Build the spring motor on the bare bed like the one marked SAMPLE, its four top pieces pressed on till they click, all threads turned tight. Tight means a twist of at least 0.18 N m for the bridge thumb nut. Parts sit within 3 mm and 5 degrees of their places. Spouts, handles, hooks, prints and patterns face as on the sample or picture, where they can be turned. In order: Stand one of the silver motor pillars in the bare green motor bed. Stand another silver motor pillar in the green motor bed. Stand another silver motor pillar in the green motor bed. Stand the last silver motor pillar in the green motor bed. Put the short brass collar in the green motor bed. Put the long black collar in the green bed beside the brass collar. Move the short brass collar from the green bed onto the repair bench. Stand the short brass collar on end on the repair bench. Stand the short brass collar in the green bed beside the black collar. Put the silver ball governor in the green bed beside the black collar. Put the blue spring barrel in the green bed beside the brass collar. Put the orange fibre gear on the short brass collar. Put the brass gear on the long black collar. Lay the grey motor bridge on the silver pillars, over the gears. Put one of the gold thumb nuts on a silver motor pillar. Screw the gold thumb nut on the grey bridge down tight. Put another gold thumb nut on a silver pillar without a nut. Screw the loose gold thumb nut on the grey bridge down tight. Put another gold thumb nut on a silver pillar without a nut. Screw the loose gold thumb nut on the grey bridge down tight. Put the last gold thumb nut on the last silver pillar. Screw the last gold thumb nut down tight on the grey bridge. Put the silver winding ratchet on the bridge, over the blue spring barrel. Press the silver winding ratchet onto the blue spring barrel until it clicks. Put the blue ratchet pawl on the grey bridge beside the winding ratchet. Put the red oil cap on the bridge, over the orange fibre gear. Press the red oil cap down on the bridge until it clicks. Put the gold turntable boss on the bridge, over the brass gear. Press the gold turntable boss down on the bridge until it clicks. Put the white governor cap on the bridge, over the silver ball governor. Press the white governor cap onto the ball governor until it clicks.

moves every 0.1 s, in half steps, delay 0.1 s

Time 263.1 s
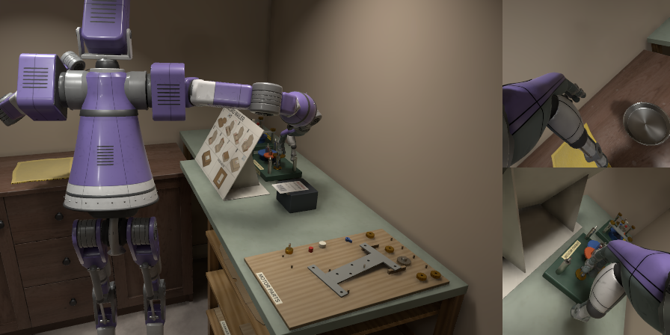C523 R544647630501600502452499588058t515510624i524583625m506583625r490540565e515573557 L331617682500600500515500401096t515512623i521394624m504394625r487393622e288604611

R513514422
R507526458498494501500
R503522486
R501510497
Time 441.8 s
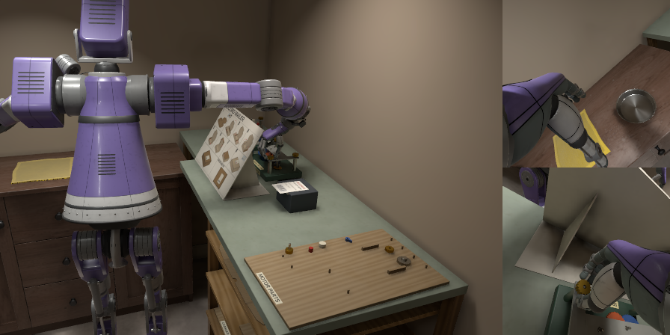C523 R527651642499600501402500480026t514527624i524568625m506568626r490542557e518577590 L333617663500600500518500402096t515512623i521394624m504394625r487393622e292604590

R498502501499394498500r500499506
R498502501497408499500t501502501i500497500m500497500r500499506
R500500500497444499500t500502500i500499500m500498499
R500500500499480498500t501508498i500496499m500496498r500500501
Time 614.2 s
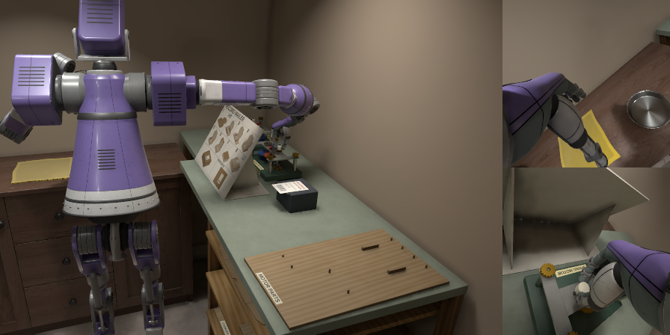C523 R537645655499600501411499546014t515530624i524559626m506559625r490543556e515577595 L325617670500600499522499402096t515512623i521394624m504394625r487393622e297617599

hold
R500502500
hold
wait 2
R497502502497500502500
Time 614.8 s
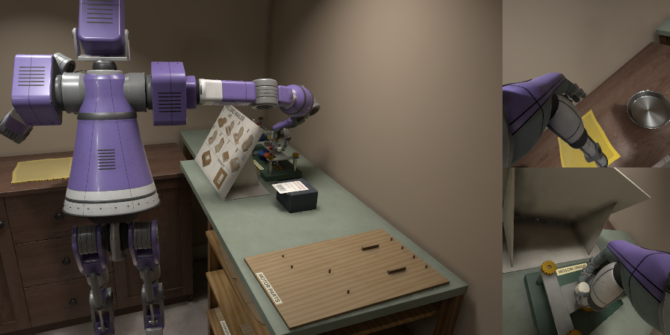C523 R537647655499600501411499546014t515530624i524559626m506559625r490543556e515578596 L325617670500600499522499402096t515512623i521394624m504394625r487393622e297617599

R495506503492500502500
R495510503492500502500
R498512501i498490497m500496499
R500512500
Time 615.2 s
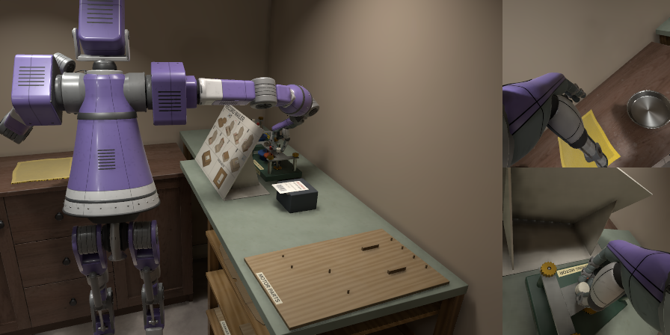C523 R536648656498600497411500546014t515530624i524559626m506559625r490543556e514578599 L325617670500600499522499402096t515512623i521394624m504394625r487393622e297617599

R500512500
R500512500
R500512500
R500510500
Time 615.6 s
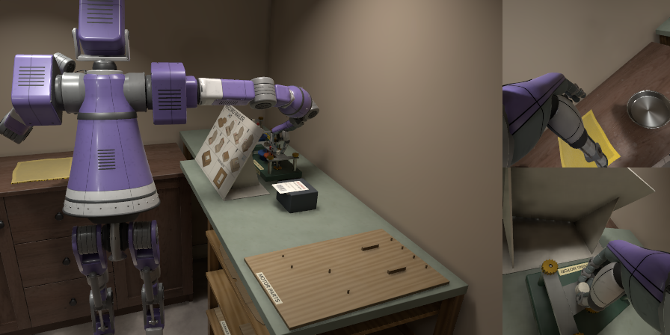C523 R536651656498600497411500546014t515530624i524559626m506559626r490543556e513578601 L325617670500600499522499402096t515512623i521394624m504394625r487393622e297617599

hold
R500500500
hold
hold
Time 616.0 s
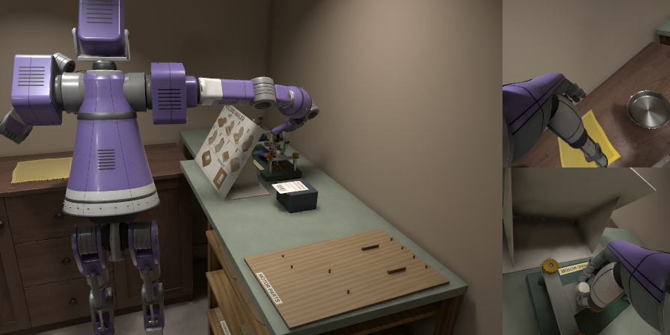C523 R536651656498600497411500546014t515530624i524559626m506559625r490543556e513578601 L325617670500600499522499402096t515512623i521394624m504394625r487393622e297617599

hold
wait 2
Rt501507498i499495498m500498499
Rt500499500i500499500m500499500
Ri500501500m500501500
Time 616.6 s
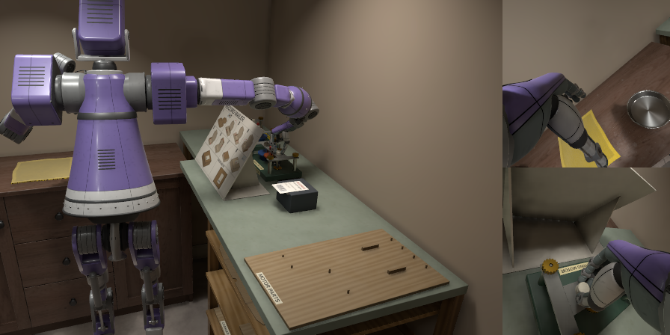C523 R536651656498600497411500546015t515529624i524559626m506559625r490543556e513578601 L325617670500600499522499402096t515512623i521394624m504394625r487393622e297617599

Rt500499500i500502500m500502500
Rt500499500i500503500m500503500
Rt500498500i500503500m500503500
Rt500496500i500503500m500504500
Rt500498500i500505500m500505500r500499503
Rt500501500r500498506
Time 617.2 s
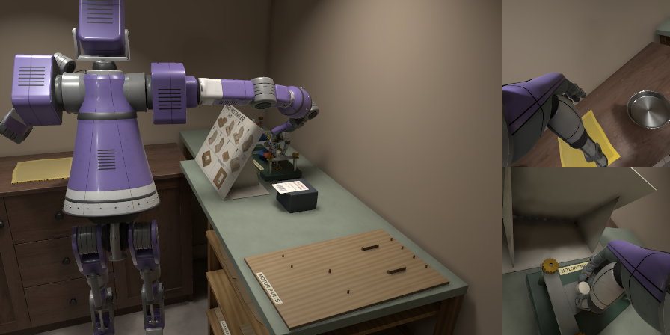C523 R536651656498600497411500546022t515526624i524563626m506563625r490543556e513578601 L325617670500600499522499402096t515512623i521394624m504394625r487393622e297617599

Rm500502500r500498508
R500494500
R500486500i500500499r500500504
R502480499505500504500r500500503
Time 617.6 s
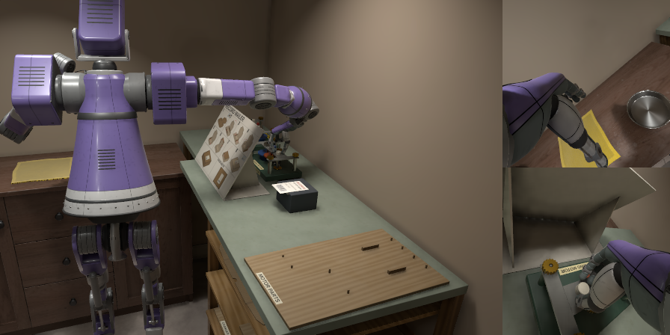C523 R536650656498600496411500546025t515527624i524567626m506567625r490540564e513578601 L325617670500600499522499402096t515512623i521394624m504394625r487393622e297617599

R503480498513500511500i500499500
R502486496513500511500t500505500i500496500m500495500
R504494495509500506500
Rt500505500i500494500m500494500
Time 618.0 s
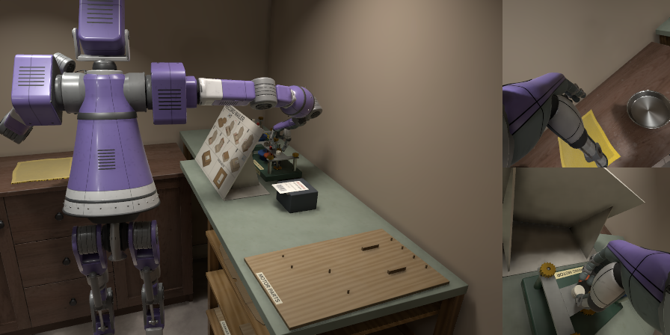C523 R536647656493600503412492546023t515528624i524566626m506566626r490540566e514578599 L325617670500600499521499402096t515512623i521394624m504394625r487393622e297617599

R502502499t500504500m500496500
Rt500503499i499498499m500498499
Rt500501500i500498500m500499500
Rt500504500i500495500m500495500
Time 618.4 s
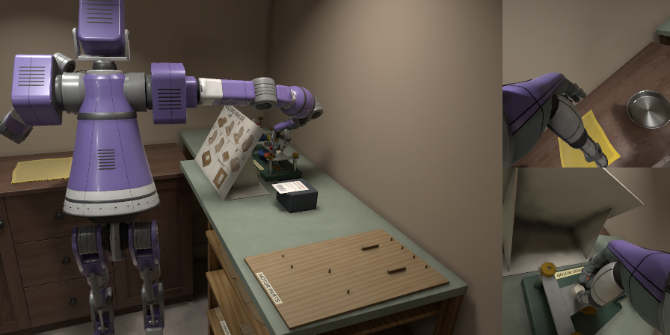C523 R537647655492600504412491546011t515534624i523560625m506560625r490540566e514578599 L325617670500600499522499402096t515512623i521394624m504394625r487393622e297617599

Ri500497500
Rt500504500i500495500m500495500
Rt500504500i500495500m500494500
Rt500504500
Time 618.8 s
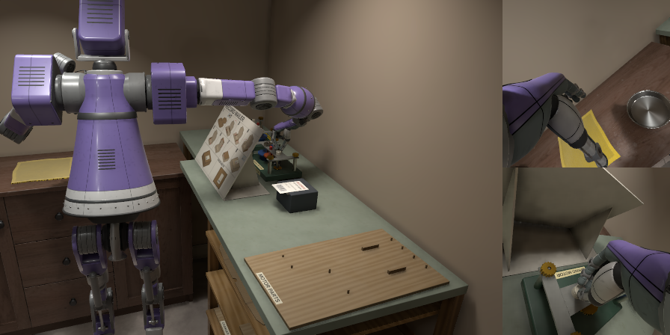C523 R537647655492600504412491546003t515537624i524556625m506555625r490540566e514578599 L325617670500600499522499402096t515512623i521394624m504394625r487393622e297617599

Rt500504500i500496500
Rt500503500i500498500
Rt500504498i499497499m500497498r500500499
Rt501510497i498494498m499495497r500500497
Rt501514495i498492497m499493496
